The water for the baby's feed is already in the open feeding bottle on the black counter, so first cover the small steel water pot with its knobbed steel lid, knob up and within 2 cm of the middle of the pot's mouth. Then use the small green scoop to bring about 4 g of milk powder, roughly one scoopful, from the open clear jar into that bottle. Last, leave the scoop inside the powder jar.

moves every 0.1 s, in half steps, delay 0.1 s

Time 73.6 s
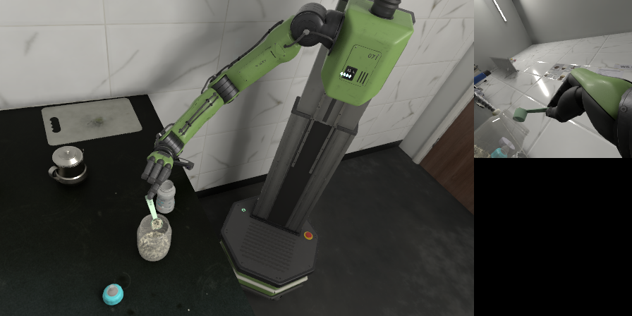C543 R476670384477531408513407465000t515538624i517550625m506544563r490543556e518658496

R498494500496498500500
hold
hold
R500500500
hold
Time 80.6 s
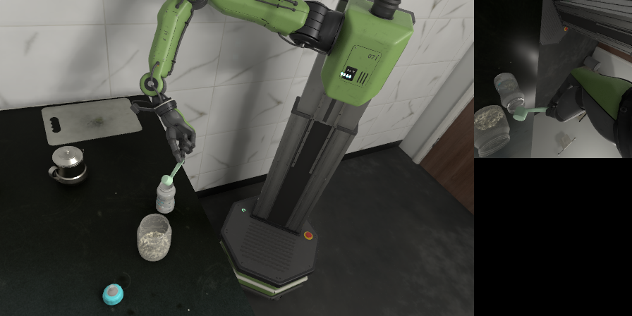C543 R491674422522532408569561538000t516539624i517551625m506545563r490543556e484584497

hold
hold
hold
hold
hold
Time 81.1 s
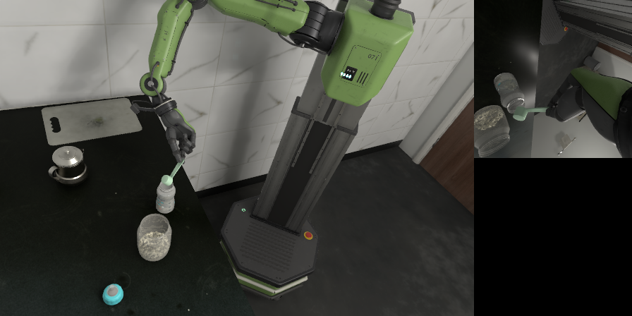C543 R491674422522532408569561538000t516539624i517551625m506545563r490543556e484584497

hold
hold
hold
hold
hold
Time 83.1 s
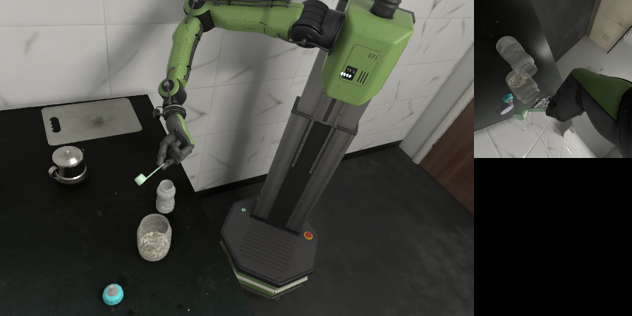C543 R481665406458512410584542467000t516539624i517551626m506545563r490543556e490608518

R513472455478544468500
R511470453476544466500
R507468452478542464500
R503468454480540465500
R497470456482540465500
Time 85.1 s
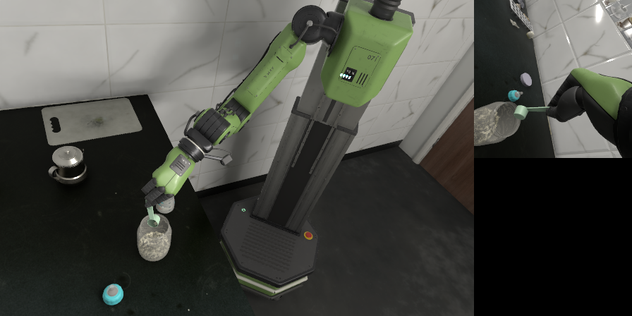C543 R479660371446584491479476405000t516539624i517551625m506545563r490543556e525659461

hold
hold
hold
hold
hold
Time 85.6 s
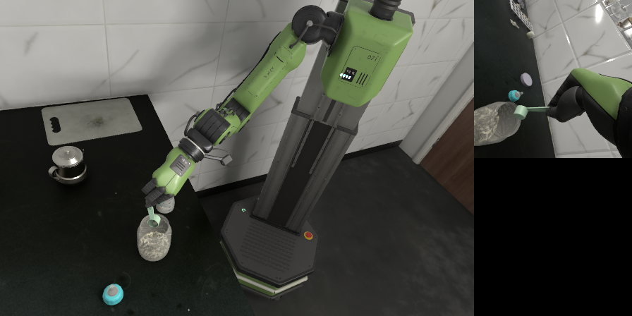C543 R479660371446584491479476405000t516539624i517551625m506545563r490543556e525659461

hold
hold
hold
hold
hold
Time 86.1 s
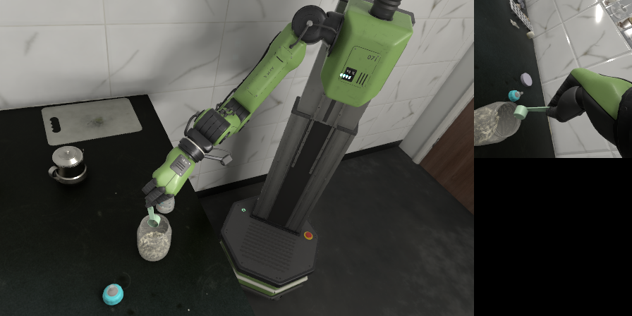C543 R479660371446584491479476405000t516539624i517551625m506545563r490543556e525659461

hold
hold
hold
hold
hold
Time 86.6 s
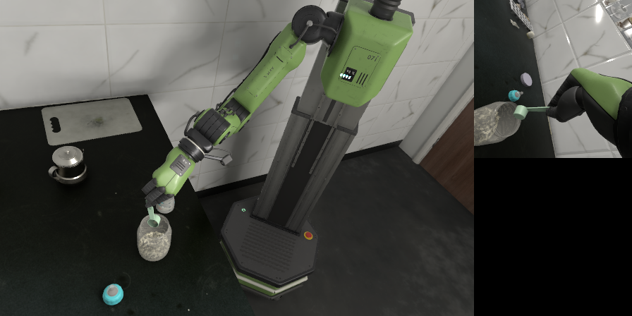C543 R479660371446584491479476405000t516539624i517551625m506545563r490543556e525659461

hold
hold
hold
hold
hold
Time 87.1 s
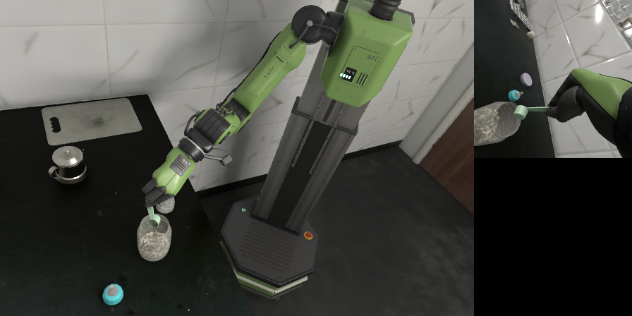C543 R479660371446584491479476405000t516539624i517551625m506545563r490543556e525659461

hold
hold
hold
hold
hold
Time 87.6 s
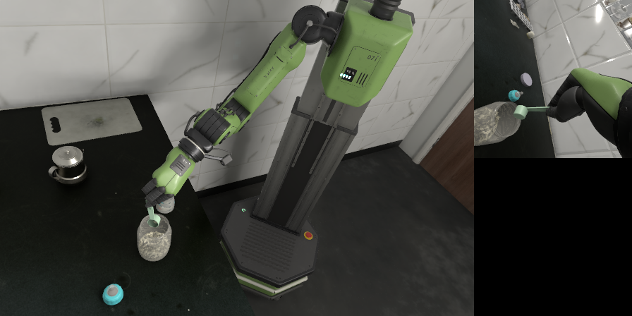C543 R479660371446584491479476405000t516539624i517551625m506545563r490543556e525659461

hold
hold
hold
hold
hold
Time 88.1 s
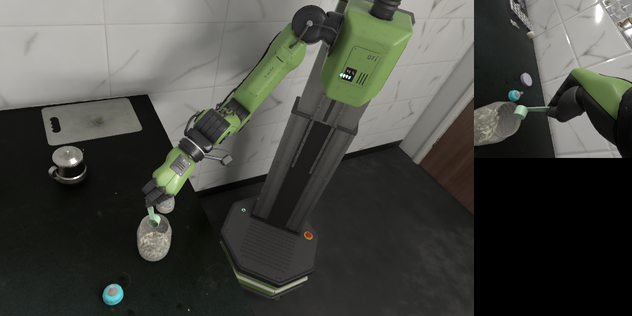C543 R479660371446584491479476405000t516539624i517551625m506545563r490543556e525659461

hold
hold
hold
hold
hold
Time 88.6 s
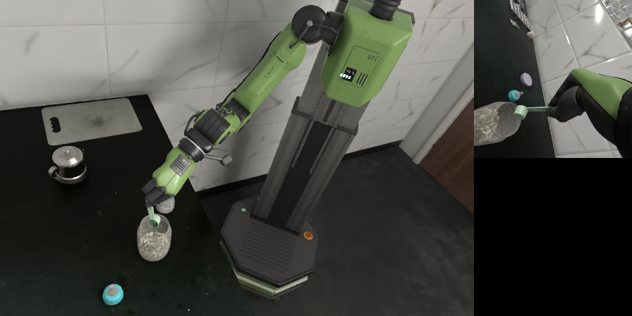C543 R479660371446584491479476405000t516539624i517551625m506545563r490543556e525659461

hold
hold
Rt501514495
hold
hold
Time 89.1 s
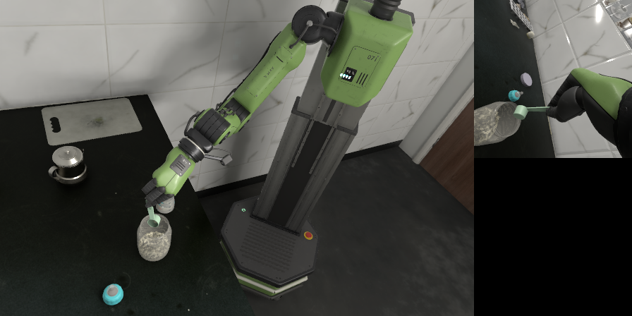C543 R479660371446584491479476405000t516539624i517551625m506545563r490543556e525659461

hold
hold
hold
hold
hold
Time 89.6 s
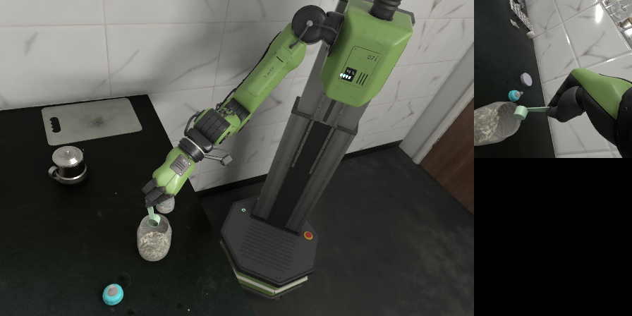C543 R479660371446584491479476405000t515539624i517551625m506545563r490543556e525659461

hold
hold
hold
hold
hold
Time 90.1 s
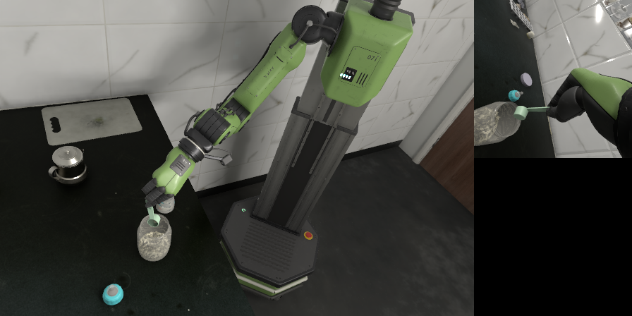C543 R479660371446584491479476405000t515539624i517551625m506545563r490543556e525659461

R500518500504498498500
R500536500508498499500
R500550500506496498500
R500554498
R500556500500496500500
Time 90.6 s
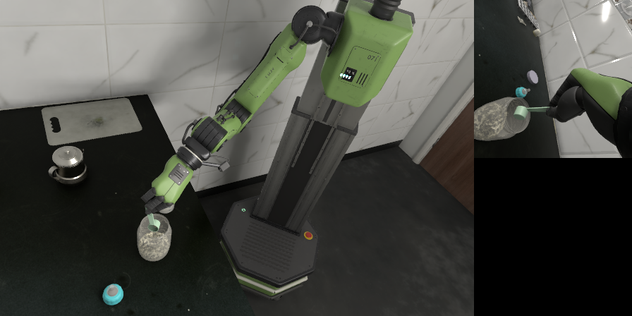C543 R479669371447585493480480404000t515539624i517551625m506545563r490543556e527660461

R500556500500496500500
R502556500500496500500
R502554500500496500500
R502546500500496500500
R500532500
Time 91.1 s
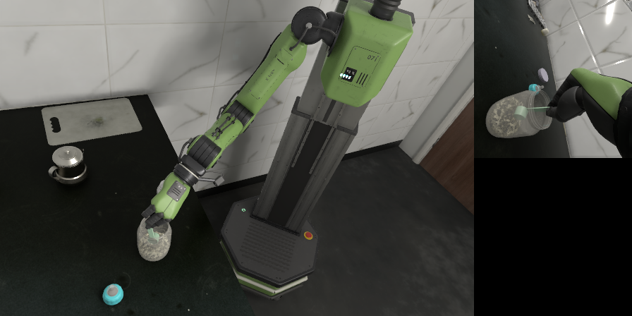C543 R479684371447585492484480403000t515539624i517551625m506545563r490543556e530663465

R500518500
hold
hold
hold
hold
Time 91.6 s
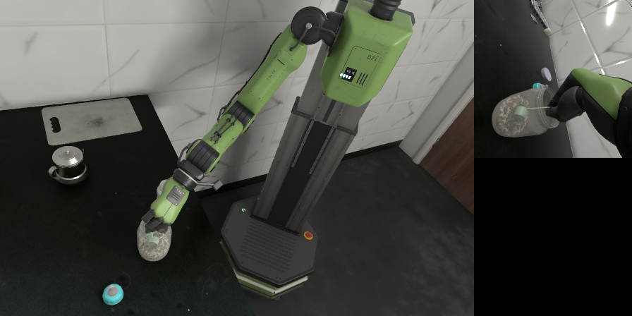C543 R479687371447585491484480403000t515539624i517551625m506545563r490543556e530664466

hold
hold
Rt501508498i501496499
Rt500501500i500499500
Rt500499500i500501500
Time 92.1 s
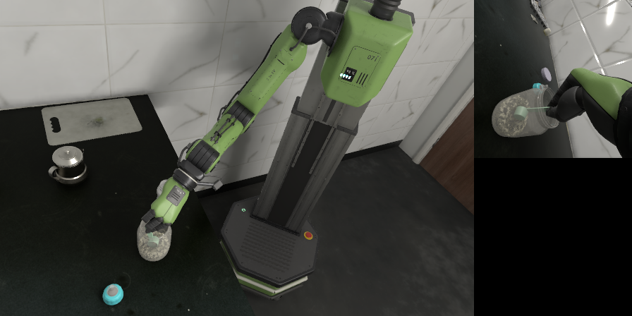C543 R479687371447585491484480403000t515539624i517552626m506545563r490543556e531664466

Rt500497500i499502501
Rt500496500i499503501
Rt501494500i499509501m500499502r500499502
Rt500496500i499507500m500499506r500499505
Rt500499500i499505500m500499508r500499505
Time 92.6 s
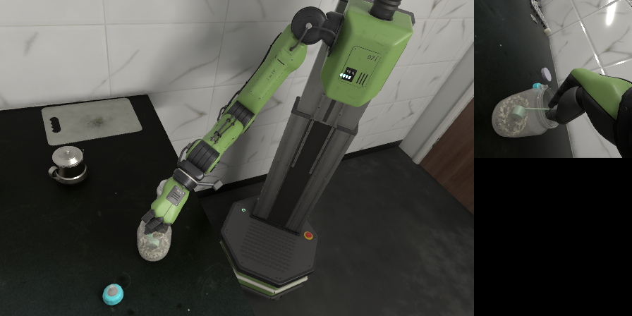C543 R479687371447585491484480403002t515533625i516556627m506544564r490543557e530664466

Rt500503500i499505500m500499507r500499505
Ri499505500m500500505r500499505
Rt500502500i499505500m500501503r500499504
Ri500505500m500501502r500499503
Ri500505500
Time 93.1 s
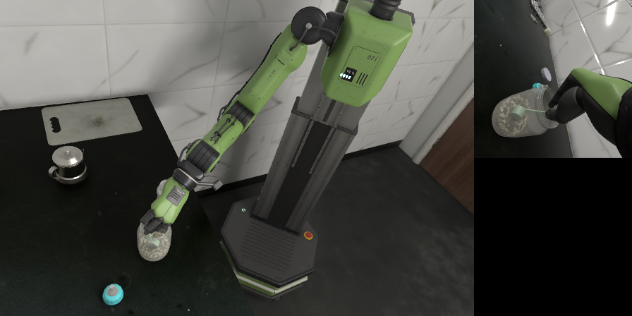C543 R479687371447585491484480403000t515535625i516556627m506543573r490541565e530664466

Ri500505500
Ri499505500
Ri499505500
Ri499505500
Ri499505500
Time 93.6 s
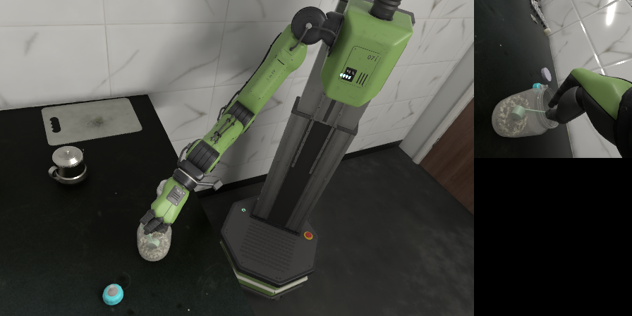C543 R479687371447585491484480403000t515535625i516557627m506544574r490540566e530664466

Ri500505500
Ri500505500
Ri500505500
Ri499505500
Ri499505500
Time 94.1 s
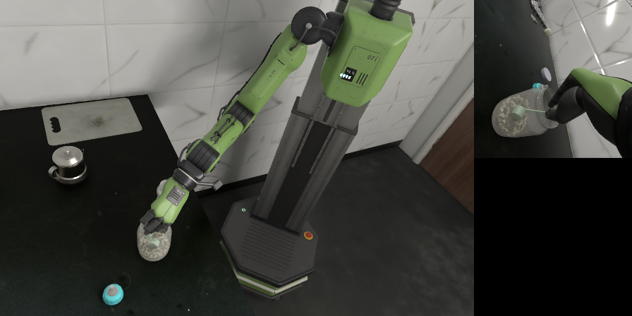C543 R479687371447585491484480403000t515535625i516557627m506544574r490540566e530664466

Ri499505500
Ri499505500
Ri500505500
Ri500505500
Ri500505500
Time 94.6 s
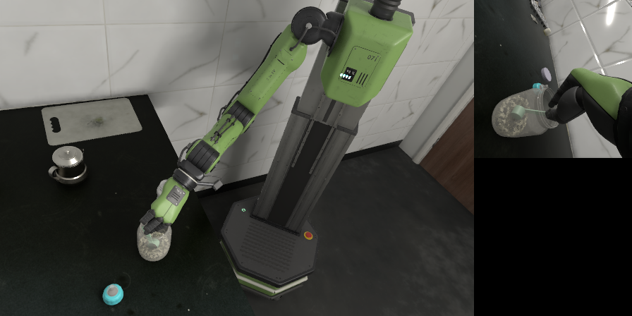C543 R479687371447585491484480403001t515535625i516557627m506544574r490540566e530664466

Ri499505500
Ri499505500
Ri499505500
Ri499504500
Ri500504500
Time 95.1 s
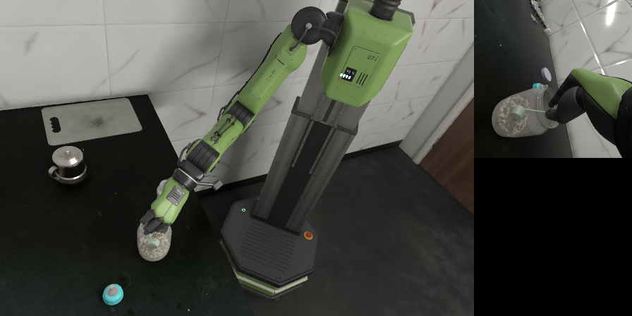C543 R479687371447585491484480403001t515535625i516557627m506544574r490540566e530664466

Ri500504500
Ri500505500
Ri499505500
Ri499505500
Ri499505500
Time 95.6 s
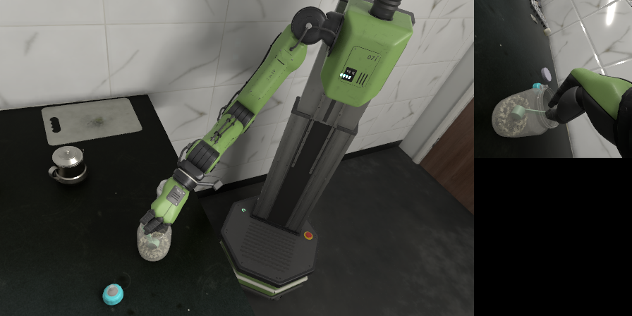C543 R479687371447585491484480403000t515535625i516557627m506544574r490540566e530664466

Ri499505500
Ri500505500
Ri500505500
Ri500505500
Ri499505500
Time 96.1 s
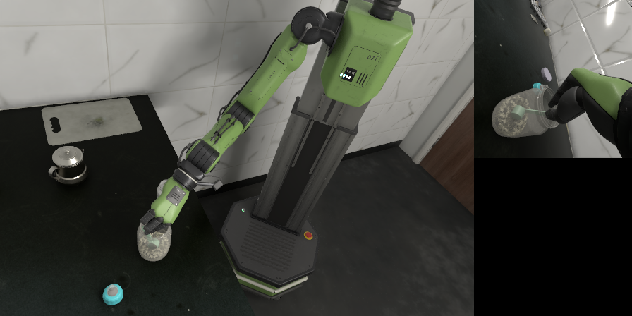C543 R479687371447585491484480403000t515535625i516557627m506544574r490540566e530664466

Ri499505500
Ri499505500
Ri499505500
Ri500505500
Ri500505500
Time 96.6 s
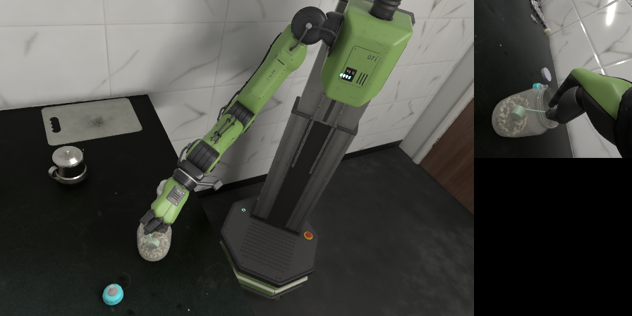C543 R479687371447585491484480403001t515535625i516557627m506544574r490540566e530664466

Ri500504500
Ri499504500
Ri499504500
Ri499505500
Ri499505500
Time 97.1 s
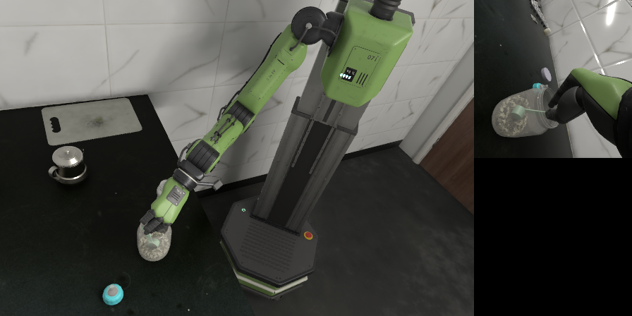C543 R479687371447585491484480403000t515535625i516557627m506544574r490540566e530664466

Ri500505500
Ri500505500
Ri500505500
Ri499505500
Ri499505500
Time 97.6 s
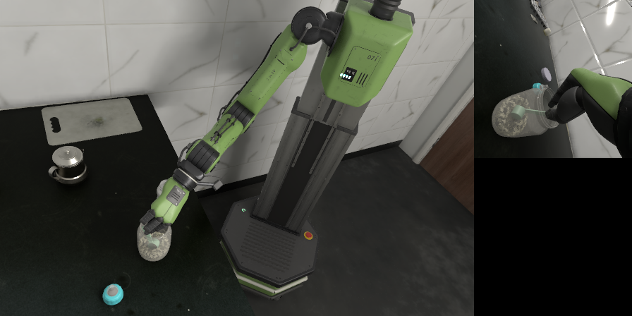C543 R479687371447585491484480403000t515535625i516557627m506544574r490540566e530664466

R500486500i499505500
R500468500500502500500i499505500
R500450500i500505500
R502440500500504500500i500505500
R502432502500504500500i500505500
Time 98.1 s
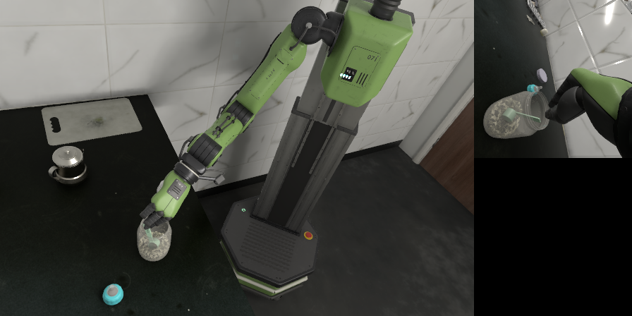C543 R479679371447584492483480403001t515535625i516557627m506544574r490540566e529663465

R502428504500504500500i499505500
R507424511500506500500i499505500
R515418519500506500500i499504500
R520420525500506500500i499504500
R522424530i500504500
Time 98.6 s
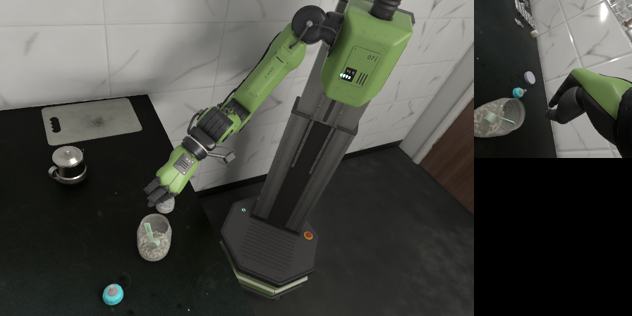C543 R481658374447584494478480404000t515535625i516557627m506544574r490540566e526659461

R518442525500504500500i500505500
R513460517i500505500
R507480509i499505500
R502494504i499505500
Ri499505500
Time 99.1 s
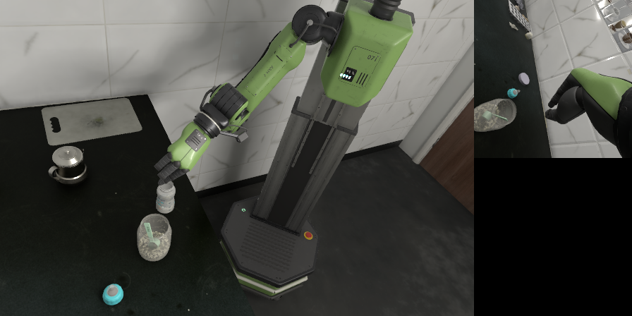C543 R485647379446584495476479405000t515535625i516557627m506544574r490540566e524657459

Ri499505500
Ri500505500
Ri500505500
Ri500505500
Ri499505500
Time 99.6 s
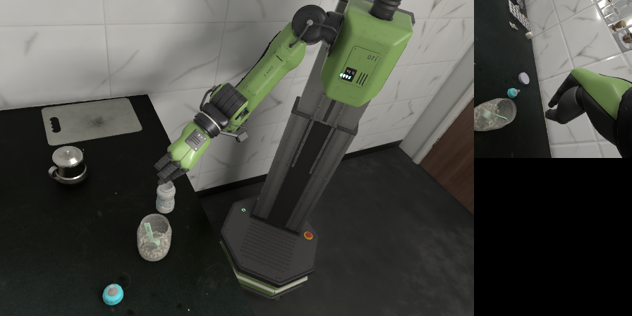C543 R485647379446584495476480405000t515535625i516557627m506544574r490540566e524657459

Ri499505500
Ri499505500
Ri499505500
Ri500505500
Ri500504500
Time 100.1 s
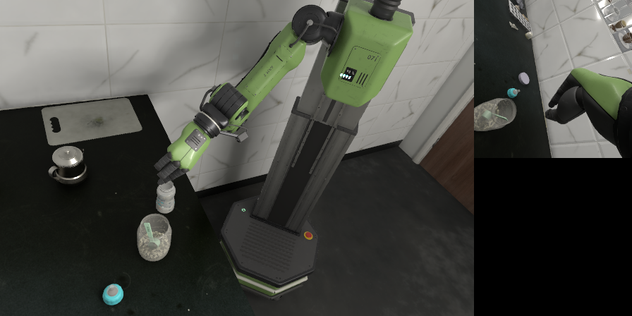C543 R485647379446584495476480405001t515535625i516557627m506544574r490540566e524657459

Ri500504500
Ri499504500
Ri499505500
Ri499505500
Ri499505500
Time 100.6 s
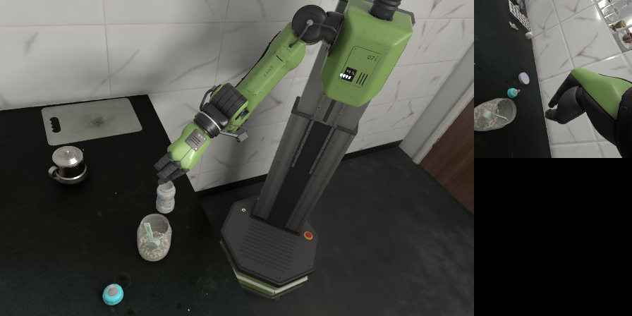C543 R485647379446584495476480405000t515535625i516557627m506544574r490540566e524657459

Ri500505500
Ri500505500
Ri500505500
Ri499505500
Ri499505500
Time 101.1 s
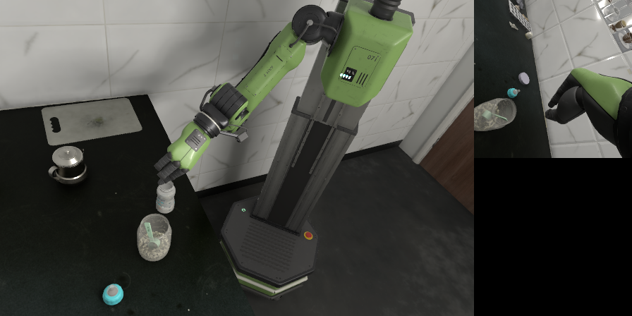C543 R485647379446584495476480405000t515535625i516557627m506544574r490540566e524657459

Ri499505500
Ri499505500
Ri500505500
Ri500505500
Ri500505500
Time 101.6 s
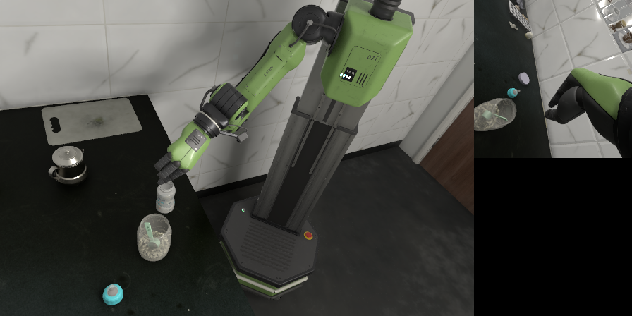C543 R485647379446584495476480405001t515535625i516557627m506544574r490540566e524657459

R502498502t500499500i500503499
R509492511t500490500i499512499
R515488519t500482500i499521499
R516486523500502498500t500481500i499520499
R518484525
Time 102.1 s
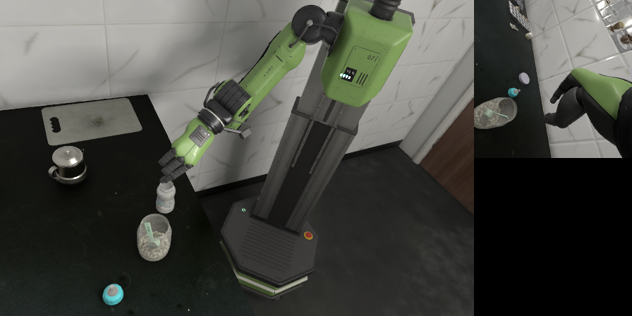C543 R487645382446584495476479405020t515523625i515572626m506544574r490540566e524657460

R518484523
R518484523500500500500
R518484523
R516486523
R515488521
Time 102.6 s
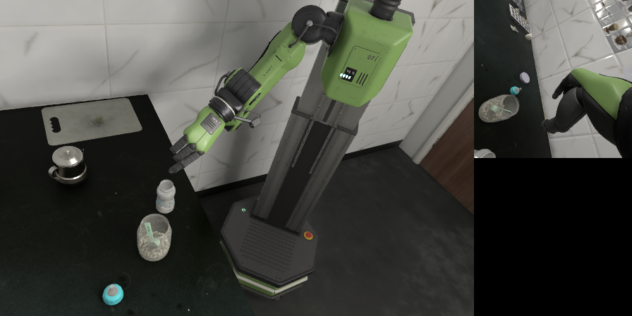C543 R492641388446584496475479405033t515514625i515580625m506544574r490540566e523658462

R511490515
hold
hold
R500500500
hold
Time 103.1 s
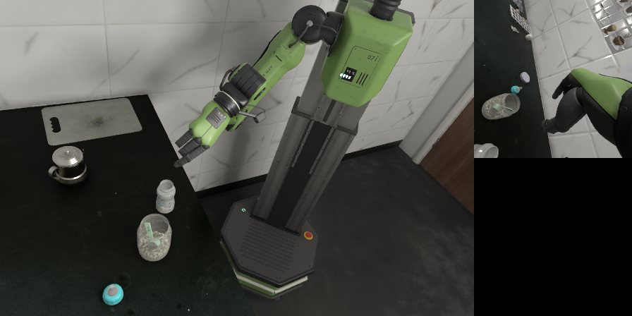C543 R494639391446584496475480405033t515514625i515580625m506544574r490540566e523658462

R500500502500500500500
hold
R500500500
hold
hold
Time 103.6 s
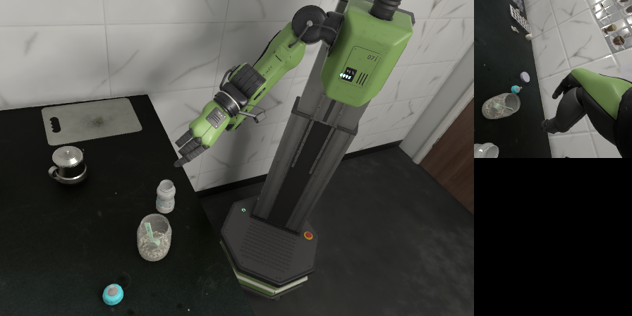C543 R494639391446584496475480405033t515514625i515580625m506544574r490540566e523658463

hold
hold
hold
hold
hold
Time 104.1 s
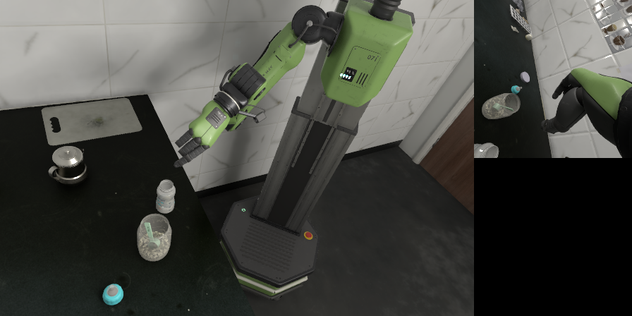C543 R494639391446584496475480405033t515514625i515580625m506544574r490540566e523658462

hold
hold
hold
hold
hold
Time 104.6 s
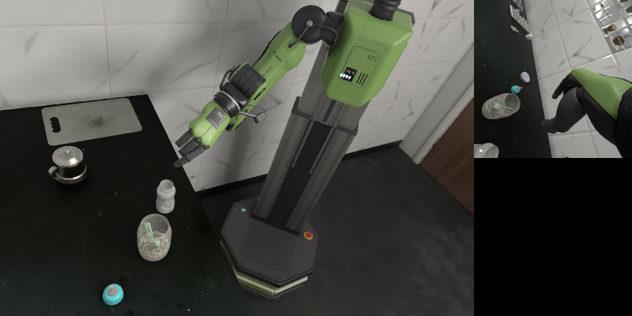C543 R494639391446584496475480405033t515514625i515580625m506544574r490540566e523658462

done
